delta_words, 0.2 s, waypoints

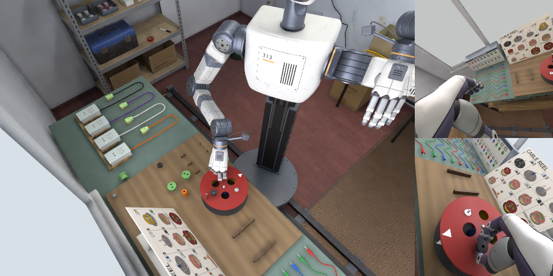R -3 1075 578, 1 100 0, -15 0 -99, 18, tips 14 28 124, 23 61 125, 6 61 126, -10 41 57, -21 40 52. L 421 609 523, 0 100 0, 46 0 89, 96, tips 15 12 123, 21 -106 124, 4 -106 125, -13 -107 122, -28 -104 102. Base. Camera 1177, -5 81 58, 100 7 0

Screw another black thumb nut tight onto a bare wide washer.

R right 1 up 1 cw 29 close 15t503517495i499493498m499490496r499501499l500501499 L right 1 B500500500
